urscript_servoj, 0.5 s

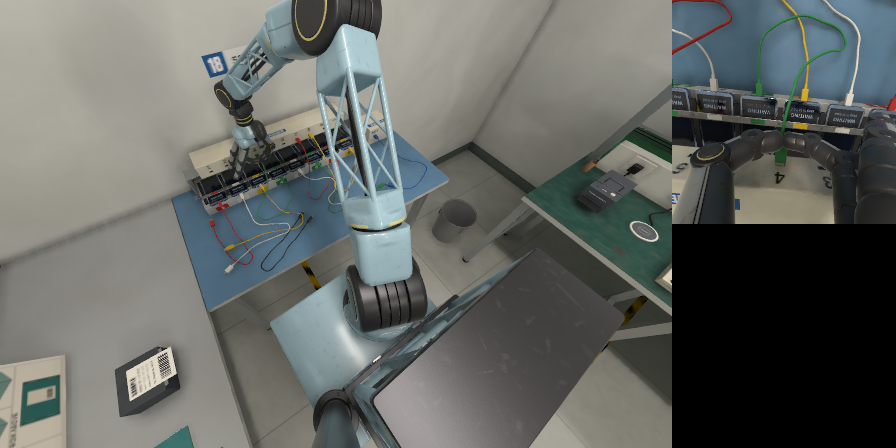R joints 23 43 34 94 -30 54 -68, 771 -6 948, -1 -2 -100, 1 100 -2, 0, tips 0 -13 159, 30 113 167, 0 7 161, -30 111 168. Torso joints 494. Base. Camera -4 163 1631, 44 -31 -85, -57 -82 0
servoj([0.4079, 0.7481, 0.5936, 1.6347, -0.5168, 0.9353, -1.1819])
rq_move(255)
set_thumb([0.000, -0.013, 0.159])
set_index([0.030, 0.113, 0.167])
set_middle([0.000, 0.007, 0.161])
set_ring([-0.030, 0.111, 0.168])
set_torso([0.494])
set_base([0.000, 0.000, 0.0000])

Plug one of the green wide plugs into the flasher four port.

servoj([0.4190, 0.7693, 0.6091, 1.5989, -0.5125, 0.9482, -1.2336])
set_thumb([0.000, -0.003, 0.153])
set_index([0.030, 0.114, 0.165])
set_middle([0.000, -0.009, 0.151])
set_ring([-0.030, 0.106, 0.171])
set_base([0.000, 0.000, 0.0001])
